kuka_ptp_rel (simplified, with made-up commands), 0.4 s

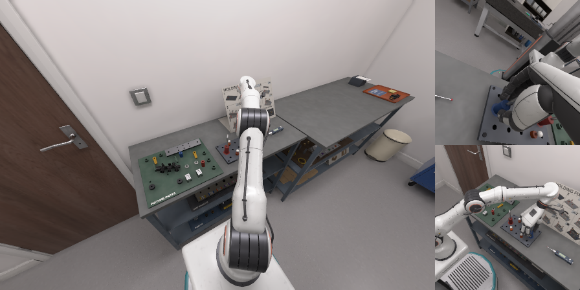R joints 35 50 51 -76 150 95, 507 -390 70, -1 1 -100, -97 24 1, 22, tips 21 43 176, 34 86 179, 8 86 178, -15 61 80, -31 59 73. Torso joints 438. Base. Head -28 45. Camera 14 116 658, 63 -34 -70, -47 -88 0

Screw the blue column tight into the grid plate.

PTP_REL {A1 -4.62, A2 -11.53, A3 19.34, A4 7.67, A5 -31.37, A6 -2.49}
GRIP(27.7)
SET_thumb({thumb_x 0.2, thumb_y -2.7, thumb_z 0.1})
SET_index({index_x 0.1, index_y 3.4, index_z 0.2})
SET_middle({middle_x 0.0, middle_y 3.7, middle_z 0.2})
